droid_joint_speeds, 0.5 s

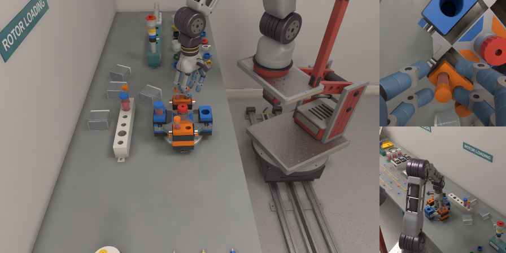R joints -9 20 119 1 41 -11, 749 77 155, 0 1 -100, 94 33 1, 29, tips 18 -22 146, 18 23 147, -18 20 145, -18 -19 145. Torso joints 376. Base. Camera 1157 858 785, -34 -65 -68, -89 46 0

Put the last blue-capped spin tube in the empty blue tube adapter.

[0.09, -0.01, -0.24, 0.00, 0.25, 0.06, 0.73, 0.000, -0.006, 0.000, 0.000, 0.007, 0.000, 0.000, 0.009, 0.003, 0.000, -0.007, 0.000, 0.000, 0.000, 0.000, 0.000]
